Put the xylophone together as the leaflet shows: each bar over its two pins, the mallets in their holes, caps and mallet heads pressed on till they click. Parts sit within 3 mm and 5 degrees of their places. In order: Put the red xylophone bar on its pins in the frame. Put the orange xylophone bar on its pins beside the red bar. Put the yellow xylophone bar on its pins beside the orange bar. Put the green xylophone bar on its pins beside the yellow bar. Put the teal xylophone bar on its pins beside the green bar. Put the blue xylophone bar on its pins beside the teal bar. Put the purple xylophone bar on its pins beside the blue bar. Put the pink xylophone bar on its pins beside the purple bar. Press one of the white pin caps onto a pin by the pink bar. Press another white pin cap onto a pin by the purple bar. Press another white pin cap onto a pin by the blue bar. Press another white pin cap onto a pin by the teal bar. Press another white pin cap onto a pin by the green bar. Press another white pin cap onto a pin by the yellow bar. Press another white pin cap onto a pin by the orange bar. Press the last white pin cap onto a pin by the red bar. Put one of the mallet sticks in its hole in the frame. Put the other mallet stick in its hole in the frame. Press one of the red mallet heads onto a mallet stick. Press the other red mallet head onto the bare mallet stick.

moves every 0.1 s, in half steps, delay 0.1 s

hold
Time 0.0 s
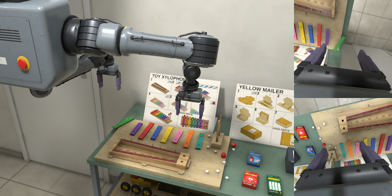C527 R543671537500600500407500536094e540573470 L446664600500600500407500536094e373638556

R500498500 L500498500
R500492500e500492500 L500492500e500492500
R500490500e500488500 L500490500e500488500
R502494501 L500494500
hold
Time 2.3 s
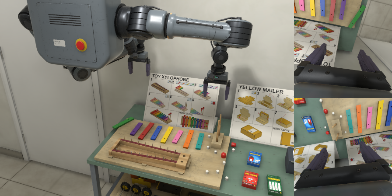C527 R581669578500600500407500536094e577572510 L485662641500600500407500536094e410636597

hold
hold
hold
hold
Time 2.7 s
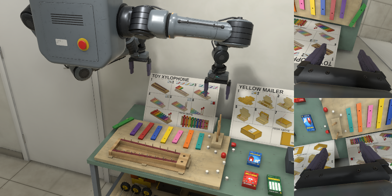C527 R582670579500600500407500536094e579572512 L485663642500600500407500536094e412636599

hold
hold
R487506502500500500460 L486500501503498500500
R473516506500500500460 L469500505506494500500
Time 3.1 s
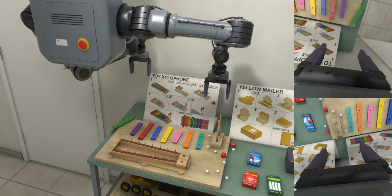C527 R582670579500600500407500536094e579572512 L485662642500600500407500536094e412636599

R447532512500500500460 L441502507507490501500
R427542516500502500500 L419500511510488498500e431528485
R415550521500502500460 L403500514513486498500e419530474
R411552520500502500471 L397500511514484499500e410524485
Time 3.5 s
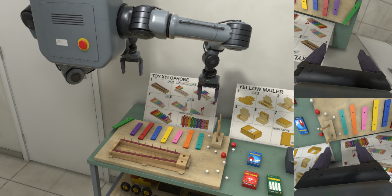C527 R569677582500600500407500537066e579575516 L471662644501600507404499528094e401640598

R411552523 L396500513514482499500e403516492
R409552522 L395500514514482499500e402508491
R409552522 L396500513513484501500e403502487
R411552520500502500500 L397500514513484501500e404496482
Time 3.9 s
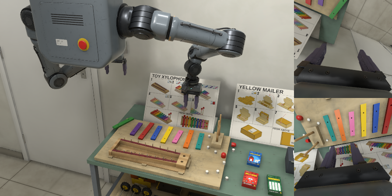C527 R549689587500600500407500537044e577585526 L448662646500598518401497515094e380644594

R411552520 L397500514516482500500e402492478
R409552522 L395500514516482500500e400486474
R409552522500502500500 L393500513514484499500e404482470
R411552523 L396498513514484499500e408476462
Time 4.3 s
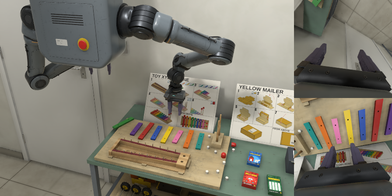C527 R529701591500600500408500539044e572597538 L424662649497596529400497501094e358643589

R411552520 L396498513514482499500
R411552520 L396498513514482499500
R412552521502502501500 L394500511514484499500
R413550520e444548546 L396500513516484500500
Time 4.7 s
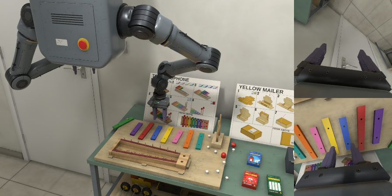C527 R509712595500600500408500539044e562610550 L401662651494592538401498488094e340637578

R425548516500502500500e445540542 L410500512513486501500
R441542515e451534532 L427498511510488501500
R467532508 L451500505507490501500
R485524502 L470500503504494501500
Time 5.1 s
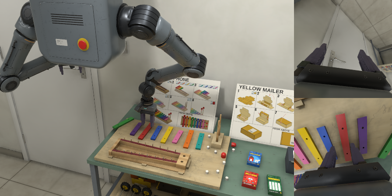C527 R494723599500600500409500541044e549619559 L383661653490588545402500478094e332633564

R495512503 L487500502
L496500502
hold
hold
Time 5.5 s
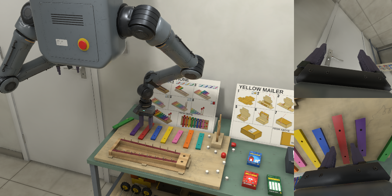C527 R492725599500600500409500541044e547621560 L380661653489588546403500476094e332633561

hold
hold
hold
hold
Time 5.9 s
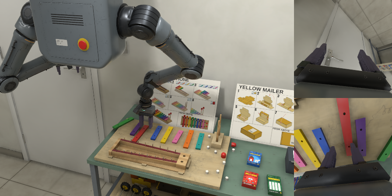C527 R492725599500600500409500541044e547621560 L380661653488588546403500476094e332633561

R496502489500500500492
R493504478
R489508464
R486510458500502500500
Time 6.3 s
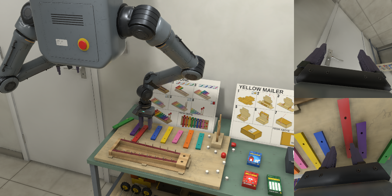C527 R491725596500600500409500541036e547622558 L380661653488588546403500476094e332633561

R489518467
R493522483
R497520495
R500512497
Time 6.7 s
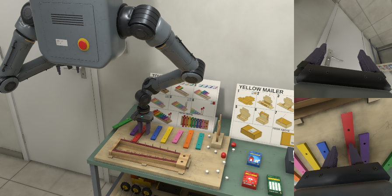C527 R489729590500600500409500541036e547624555 L380661653488588546403500476094e332633561

R505506497
R510502495
R510492495e509490502
R504480498498500499495
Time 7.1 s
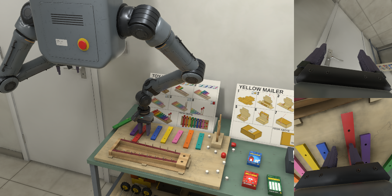C527 R490730589500600500409500541036e547624554 L380661653488588546403500476094e332633561

R488472508
R474474512500500500500
R474484512
R481494510
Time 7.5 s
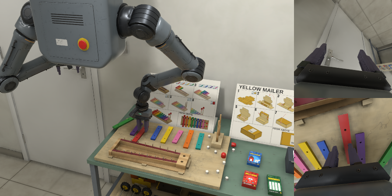C527 R486724591500600500409500541031e546623557 L380661653488588546403500476094e332632561

R489500506
hold
hold
hold
hold
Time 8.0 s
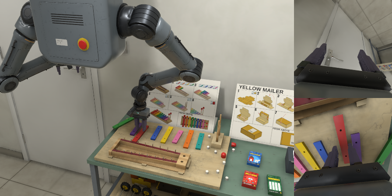C527 R485724592500600500409500541031e545624557 L380661653488588546403500476094e332632561

R498510499
R497518500
R497524500
R497524500
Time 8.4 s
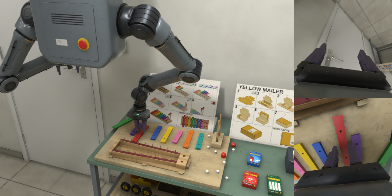C527 R485727592500600500409500541031e544625557 L380661653488588546403500476094e332632561

R499522502
R499518502
R500512500
hold
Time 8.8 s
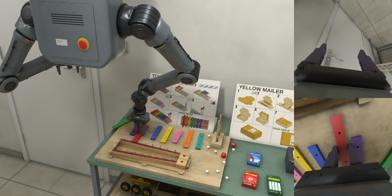C527 R484732592500600500409500541031e542626557 L380661653488588546403500476094e332632561

hold
R502500501500500500469
hold
hold
hold
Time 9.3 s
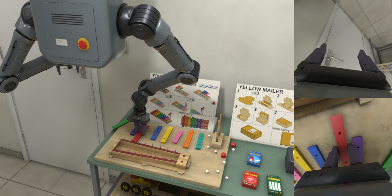C527 R485732592500600500409500541027e542626557 L380661653488588546403500476094e332632561

hold
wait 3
R500486500
R498466499e513488503
R498438499e522482506
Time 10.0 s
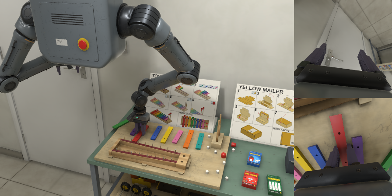C527 R484731592500600500409500541025e543626557 L380661653488588546403500476094e332632561

R497418495e522480506
R481420473500498500500
R463436449
R447470427498496499500
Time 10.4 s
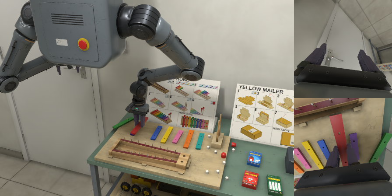C527 R483715589500600501409499541025e547622557 L380661653489588546403500476094e332632561

R438500416498494499500
R433514412e466534484
R438516413500496500500e466532481
R447516424500496500500e468532472
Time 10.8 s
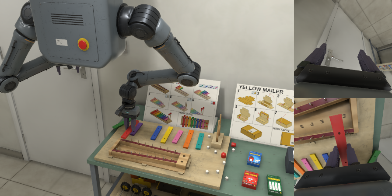C527 R470713572500600500408500538025e542628554 L380661653488588546403500476094e332632561

R456516438499496502500e472534457
R469516460e483524459
R484514478e492512472
R495508493
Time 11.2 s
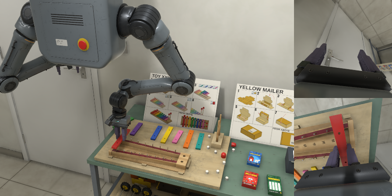C527 R461716558500600499407500536025e536635546 L380661653488588546403500476094e332632561

R500502497
hold
hold
R500502500
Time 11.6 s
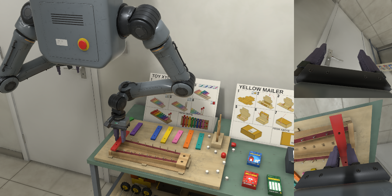C527 R460717557500600500407500536025e536635545 L380661653488588546403500476094e332632561

R499504502e498504487
R499508502e497506482
R498514499e501502487
R500520500
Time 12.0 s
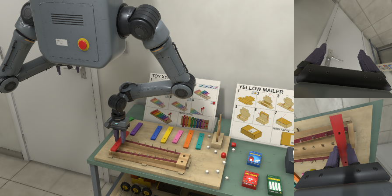C527 R460719557500600499407500536025e535636543 L380662653488588546403500476094e332632561

R500522500
R502520501
R500516500
R500508500
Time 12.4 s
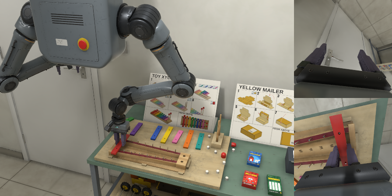C527 R460723557500600500407500536025e536635543 L380661653488588546403500476094e332632561

hold
hold
R500500500501500498510
R500500500501500498506
hold
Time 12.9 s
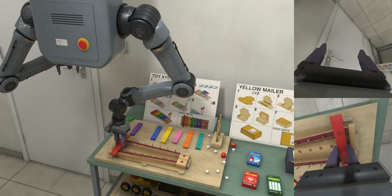C527 R460724557500600500407500536025e536635544 L380661653488588546403500476094e332632561

R500502500
R500498500
R500484500
R507472501499500502513
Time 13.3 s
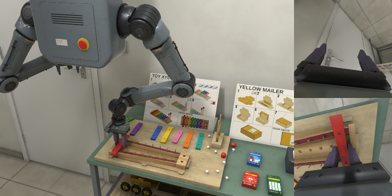C527 R460724557500600500407500536031e536635543 L380661653488588546403500476094e332632561

R533464505
R566462513
R592478519
R603498521
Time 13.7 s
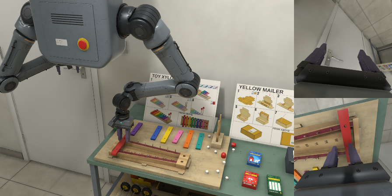C527 R467716558500600500407500536041e542633540 L380661653488588546403500476094e332632561

R606508524
R605508523500498500500
R608508523
R608508523
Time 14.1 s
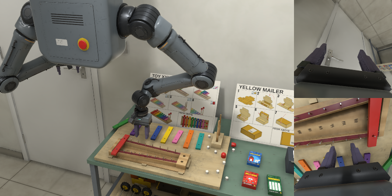C527 R490717564500600500406500535044e557620535 L380661653489588546403500476094e332632560

R606508521500498500500e541448480
R605508523e536452483
R608508523e529458483
R608508520e523462483
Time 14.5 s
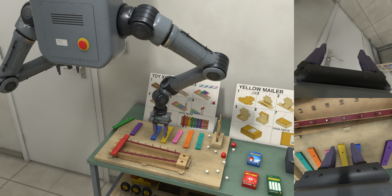C527 R517719570500600500406500534044e568607529 L380661653488588546403500476094e332633561

R608508523
R605508523501498498500
R592512519
R575514515
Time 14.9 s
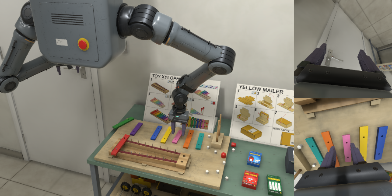C527 R538721574500600500406500533044e571602527 L380661653488588546403500476094e332632561

R549516511
R524516505
R507510501
hold
